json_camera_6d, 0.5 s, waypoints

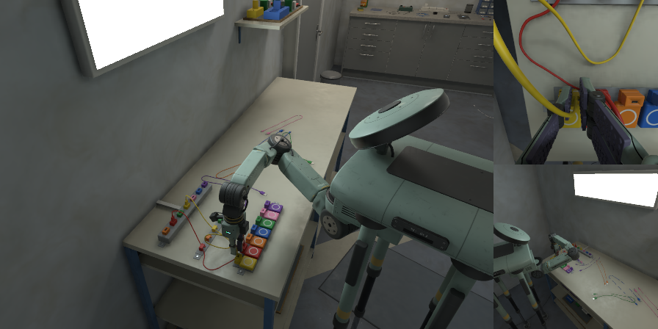R -41 291 1154, 0 82 58, 38 -54 75, 10. Base. Camera 1810, -1 -82 -57
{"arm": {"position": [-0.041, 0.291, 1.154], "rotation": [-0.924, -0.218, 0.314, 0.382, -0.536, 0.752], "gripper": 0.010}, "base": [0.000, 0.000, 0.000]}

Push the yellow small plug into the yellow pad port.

{"arm": {"position": [-0.043, 0.282, 1.146], "rotation": [-0.924, -0.192, 0.330, 0.382, -0.506, 0.774], "gripper": 0.001}, "base": [0.000, 0.000, 0.000]}
